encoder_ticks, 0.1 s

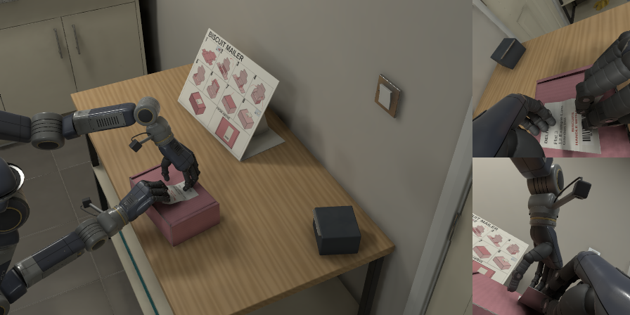R joints 12 -18 -15 107 15 9 -14, 508 -166 938, 87 5 -49, 50 -9 86, 0, tips 16 41 124, 21 52 126, 5 52 123, -12 46 121, -28 49 110. L joints -19 67 -33 40 44 -75 -28, 575 -149 923, -5 12 -99, -38 92 13, 49, tips 15 -14 124, 21 -79 125, 4 -78 125, -13 -80 121, -28 -82 109. Torso joints 585. Base. Camera -114 -1211 2092, 50 57 -65, 75 -66 0
2186,1843,1877,3261,2223,2146,1886,0,16,41,124,21,52,126,5,52,123,-12,46,121,-28,49,110,1829,2805,1675,2503,2549,1200,1725,49,15,-14,124,21,-79,125,4,-78,125,-13,-80,121,-28,-82,109,585,0,0,2048

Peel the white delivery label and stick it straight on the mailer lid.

2186,1845,1877,3260,2224,2145,1886,0,17,53,120,20,42,122,5,46,119,-12,45,121,-28,49,110,1829,2793,1674,2506,2545,1206,1727,50,15,-15,125,21,-80,125,4,-79,125,-13,-80,121,-28,-81,109,584,0,0,2048
